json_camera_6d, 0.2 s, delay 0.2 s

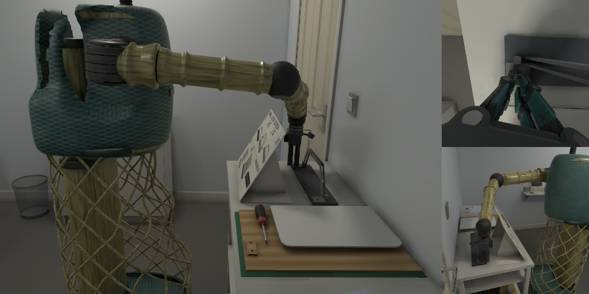R 333 67 1596, -2 96 29, -25 28 -93, 9. Base. Camera 568, 1 -95 -30
{"arm": {"position": [0.333, 0.067, 1.596], "rotation": [0.968, 0.087, -0.234, -0.249, 0.278, -0.928], "gripper": 0.009}, "base": [0.000, 0.000, 0.000]}

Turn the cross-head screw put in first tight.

{"arm": {"position": [0.341, 0.064, 1.606], "rotation": [0.459, 0.263, -0.848, -0.888, 0.124, -0.443], "gripper": 0.001}, "base": [0.000, 0.000, 0.000]}
